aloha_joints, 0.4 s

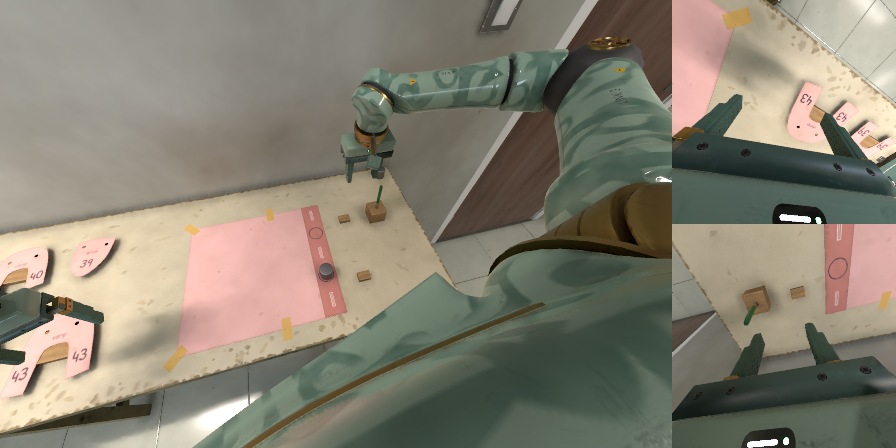R joints 100 65 -107 109 -125 88 -141, 458 -345 184, 12 -3 -99, 33 94 1, 58. L joints 66 60 -70 101 108 -105 72, 458 339 139, 0 0 -100, 0 100 0, 110. Torso joints 373. Base. Head -33 54. Camera 115 -40 599, 49 -32 -81, -55 -84 0
[1.150, 1.041, -1.226, 1.755, 1.880, -1.829, 1.255, 1.00, 1.738, 1.133, -1.861, 1.902, -2.174, 1.535, -2.459, 0.53, 0.373, 0.000, 0.000, 0.000, -0.581, 0.948]

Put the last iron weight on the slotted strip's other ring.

[1.151, 1.040, -1.227, 1.756, 1.881, -1.831, 1.256, 1.00, 1.653, 1.185, -1.836, 1.627, -2.180, 1.277, -2.629, 0.53, 0.373, 0.000, 0.000, 0.000, -0.581, 0.948]
